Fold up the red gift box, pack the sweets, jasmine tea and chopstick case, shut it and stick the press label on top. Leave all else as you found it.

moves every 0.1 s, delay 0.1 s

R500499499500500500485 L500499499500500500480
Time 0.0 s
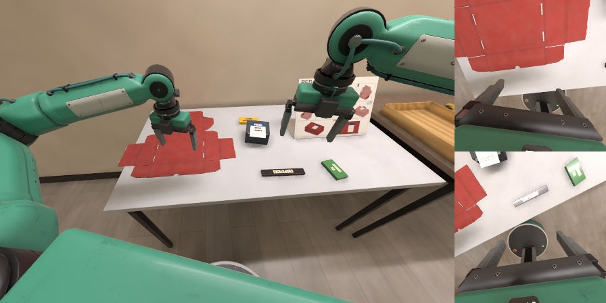C546 R554567328501600500598499479110e634524282 L459593347500600500598500480110e371552316

R502510499 L513503498
R504527500500500500473 L533509496500500500468
R507540501 L548514495
R507543502500500501485 L553515495500501500480
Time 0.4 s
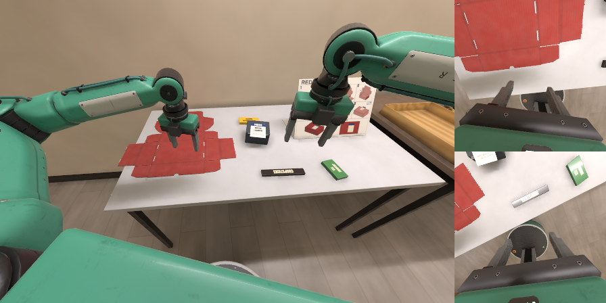C546 R555575328501600500598499479080e635527282 L467596346500600500598500480070e376553321

R506542501e506520501 L551515495e544503529
R505542500500500500485e507519500 L550515495e545503528
R505541500e506521501 L537510495e535503520
R505541501e506521501 L518505497
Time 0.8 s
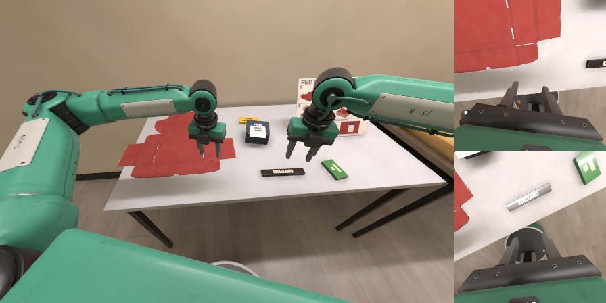C546 R558595329500600500598499479050e638538282 L489603344499600500598501479050e397554335

R504531501501499501500e502516501
R501514500
R500502499500500500500
L500499499
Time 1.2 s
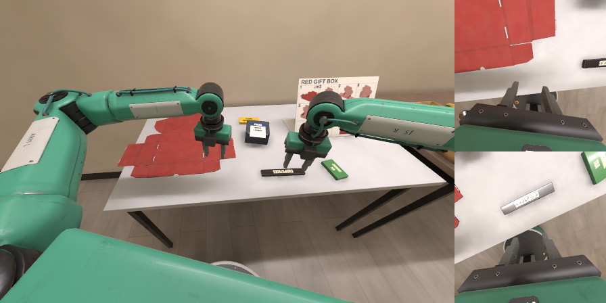C546 R559603329500600500598500480050e639542282 L490603344500600500598500480050e398555335

hold
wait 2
R500498498 L499498498
hold
hold
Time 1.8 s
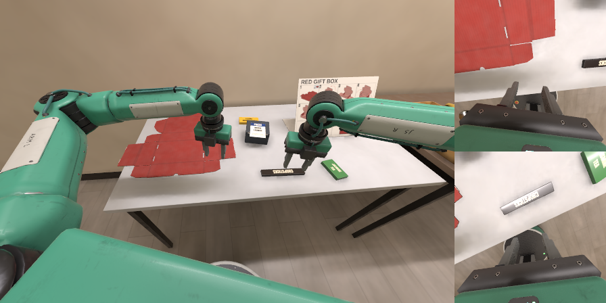C546 R559603329500600500598500480050e639542282 L490603344500600500598500480050e397555335

hold
B501501501
B504507506
B511518516
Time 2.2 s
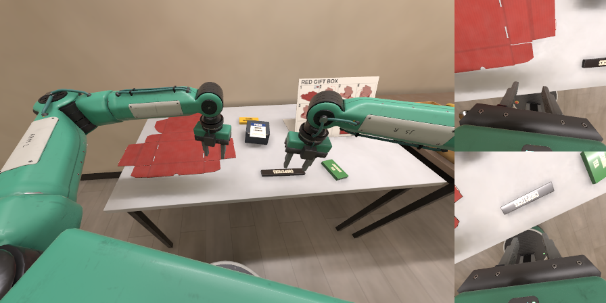C546 R559603329500600500598500480050e639541282 L490603344500600500598500480050e397555335

B519531527
B525541537
B529549543
B531554548
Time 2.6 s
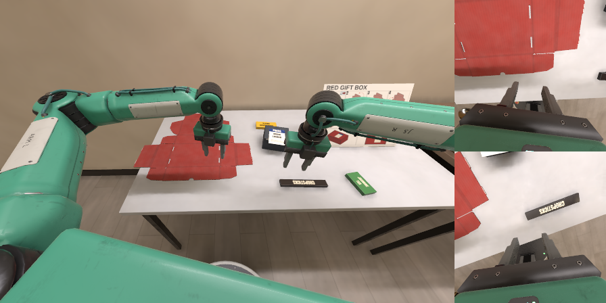C546 R558603330500600500598500480050e638542283 L490603344500600500598500480050e397555335

B532555549
R499498498 B531553548
B528549543
B524541536
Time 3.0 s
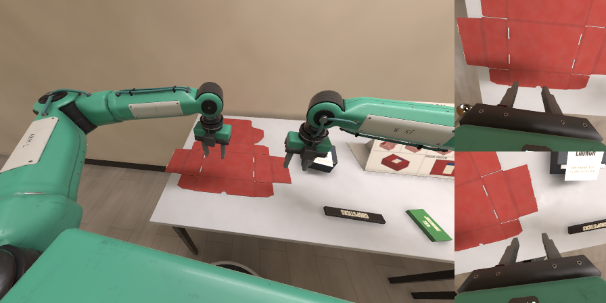C546 R559603329500600500598500480050e639541282 L490603343500600500598500480050e398554334

B518530527
B511517517
hold
hold
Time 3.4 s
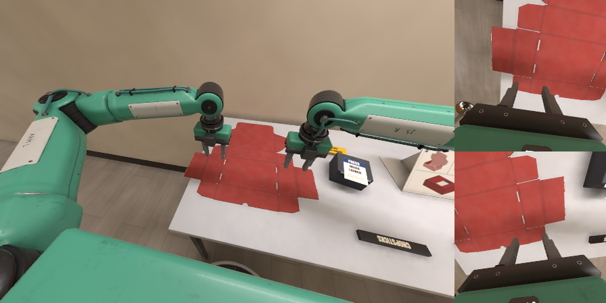C546 R559603329500600499598499480050e641541281 L491603343501600500598499479050e399554334

hold
hold
hold
hold
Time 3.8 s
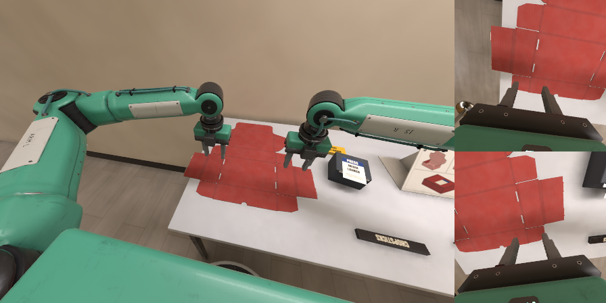C546 R559603329500600500598500480050e639541282 L490603344500600500598500480050e397555335

hold
hold
R509512487500500500483 L516510505500500500520
R518524476500500500466 L532522511500500500540
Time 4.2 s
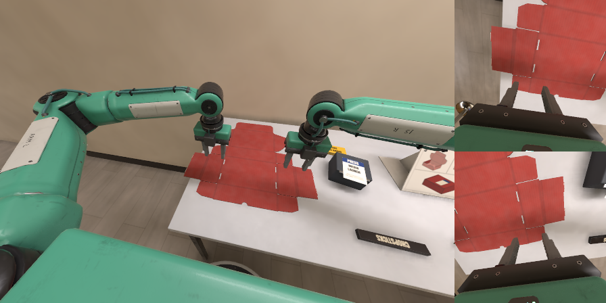C546 R559603329500600500598500480050e639541282 L490603344500600500598500480052e397555335

R524531469 L542528514
R523531470501500500475 L541526514501499500524
R520532471 L538529513
R517534474500499500500 L533532511
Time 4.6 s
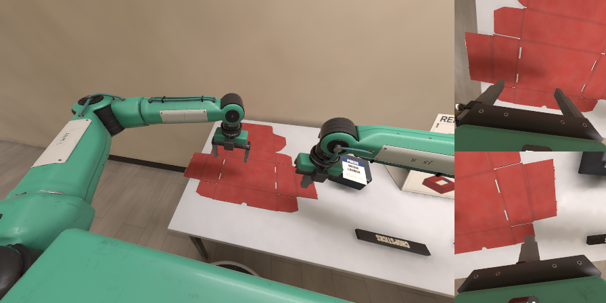C546 R568616317500600501598500480000e647548273 L507614350500600500598500480108e411560341

R511539483e507517489 L522539508e526518505
R505541492 L511542504
R500527497 L502529501
R499510499
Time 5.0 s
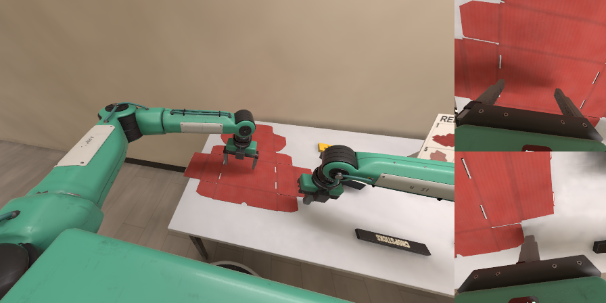C546 R572633311500600500598500480000e651556266 L515631353500600500598500480108e422569343

hold
L500498499500500500500
L500499500
hold
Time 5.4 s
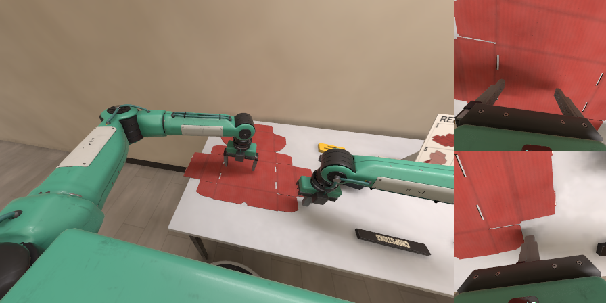C546 R572633311500600500598500480000e651557267 L515631353500600500598500480108e422569343

hold
hold
L498499499
R498499499
hold
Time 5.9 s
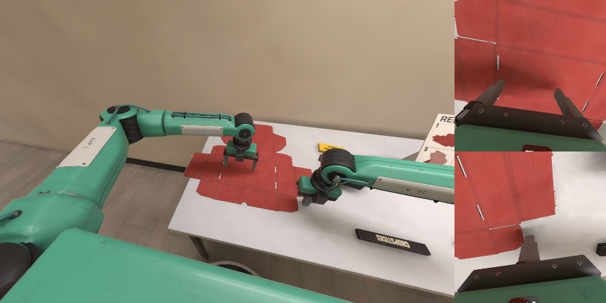C546 R572633311500600500598500480000e651557267 L515631353500600500598500480108e422569343

hold
hold
R500506500 L499504498
R500512501 L500510497
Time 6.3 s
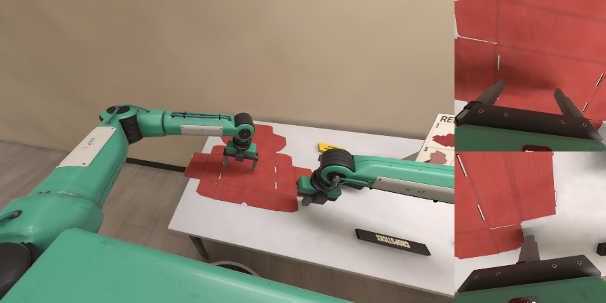C546 R572633311500600500598500480000e651557267 L515631353500600500598500480108e422569343

R499512500 L500511498
R499508500 L500508499
R499506500 L499505499
R500505499 L499505499
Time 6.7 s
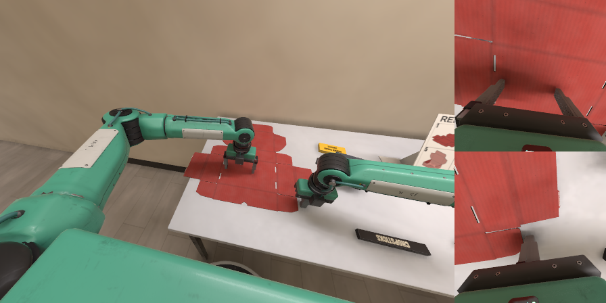C546 R572638312500600500598500481000e651559268 L515636353500600500598500480108e422571342

R500505499 L499505499
R500506499 L499504500
hold
L499504500
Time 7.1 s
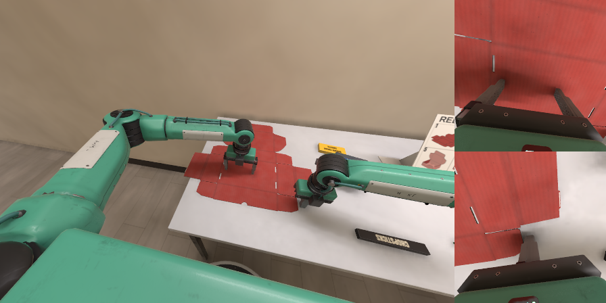C545 R572639312500600500598500481000e651560269 L515637353500600501598500480108e423572343

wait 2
R496504499 L499507500
R493501499 L499510499
R491500500
R492499500
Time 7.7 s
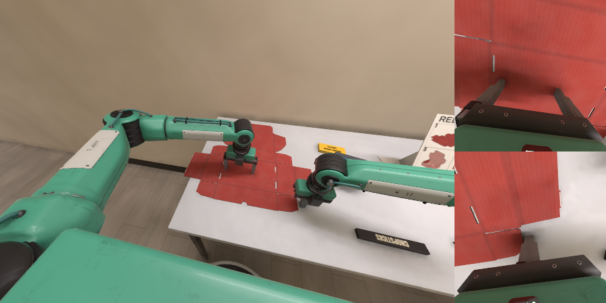C545 R571639312501600500598499481000e649560271 L515637353500600501598500480108e423572343

R495496500 L499511499
R496493500
R495489500
R494485501
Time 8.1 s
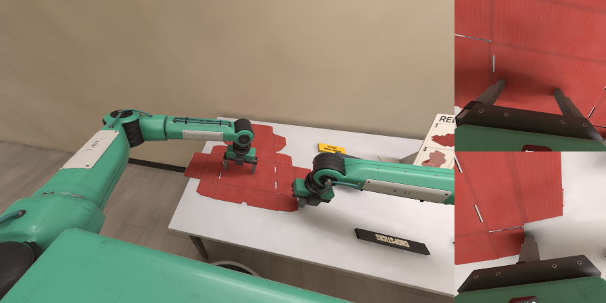C545 R570637312501600500598499480000e649559271 L515637353500600501598500480108e422572343

R491480502e497488505 Le502507499
R486475503
R478474504
R471476506
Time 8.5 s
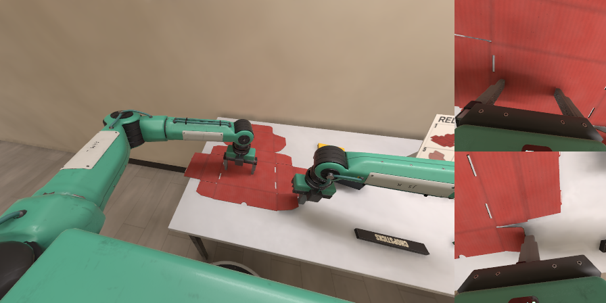C545 R567629313501600500598499480000e647554274 L515637354500600501598500480108e422573343

R465485507
R460495508
R462502507501500504500
R465507507502500508500e486509517
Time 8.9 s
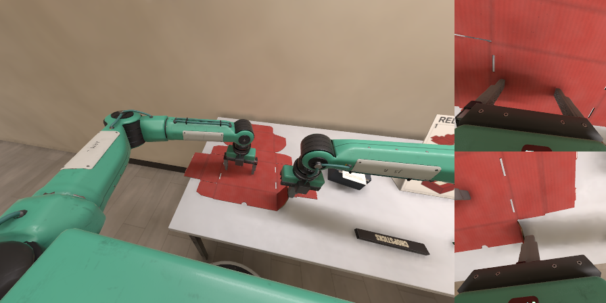C545 R555624315500600500598500480000e641553283 L515637353500600501598500480108e423573343

R470514506502500511500e493514509 Le500502500
R474519505502500512500
R479523504502500511500
R484524503502500508500
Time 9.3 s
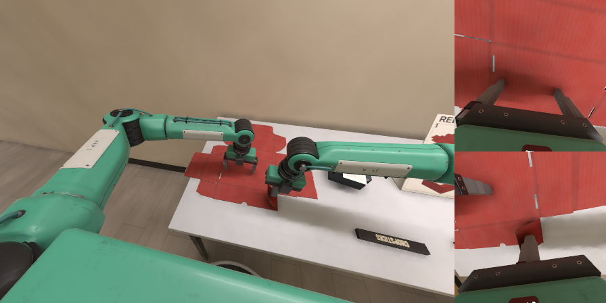C545 R541630318485599503597515481000e636560289 L515637353500600501598500480108e423572343

R490520502501500504500
R496511502
R507489507499500495500
R518471515498500490500
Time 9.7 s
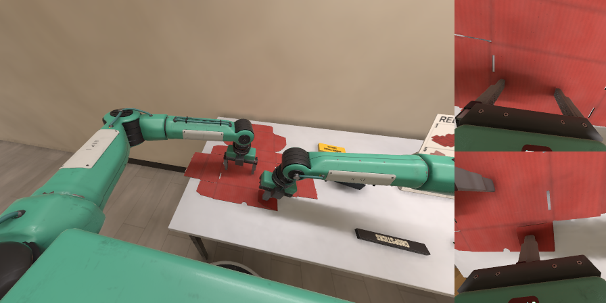C545 R538636319480598504596520481000e635564289 L515637353500600501598500480108e423572343

R527469525498500488500
R533479532498500489500
R536491536498500491500e501486499
R537498538499500494500e503492497
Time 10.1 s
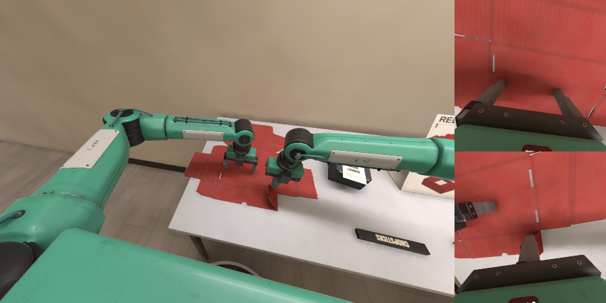C545 R550625330496600501598504480000e635554290 L515637353500600501598500480108e423572343

R536503538e504499496
R535506538e503504497
R534508538e500506500
R534508539
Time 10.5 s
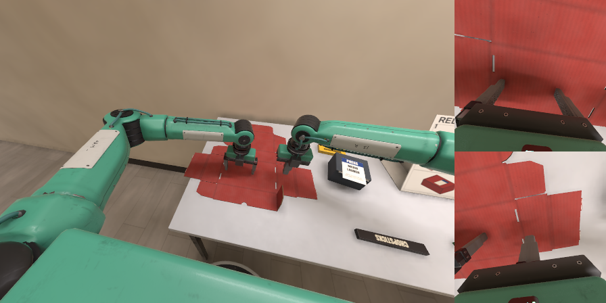C545 R564627346500600500598500480000e636555289 L515637353500600501598500480108e423572343

R534508539
R533509537
R529516533
R523523526
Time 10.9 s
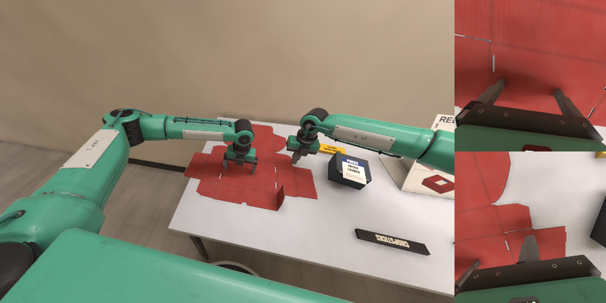C545 R577630360500600500598500480000e635557289 L515637353500600501598500480108e423572343

R513520515
R504513505
R500507501
R499506500
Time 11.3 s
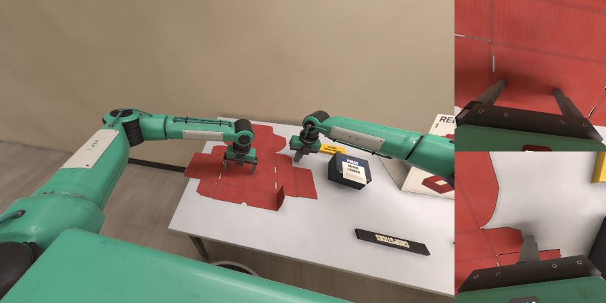C546 R583638367500600500598500481000e633561291 L515637353500600501598500480108e423572343

hold
hold
R496501500
R493500501500501500500
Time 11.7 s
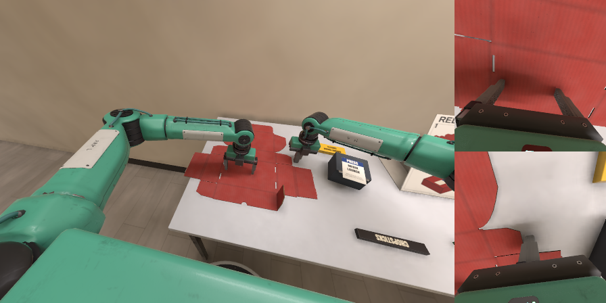C545 R583639367500600500598500480000e633562291 L515637353500600501598500480108e423572343

R491499502
R493498501
R496496500
R496493500
